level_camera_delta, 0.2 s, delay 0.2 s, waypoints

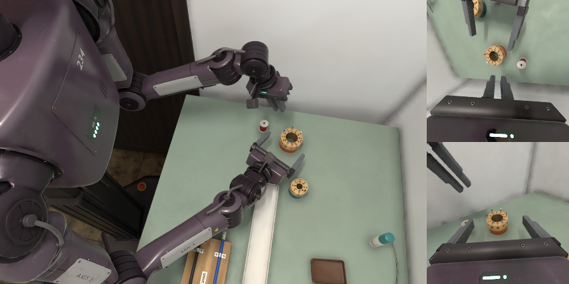R 177 810 389, 61 30 73, 77 0 -64, 110. L 162 739 487, 42 91 -7, -80 40 45, 12. Base. Camera 896, -4 89 45, 100 4 0

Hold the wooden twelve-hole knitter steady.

R501505503500500501500 L501502497500500500500 B500500501
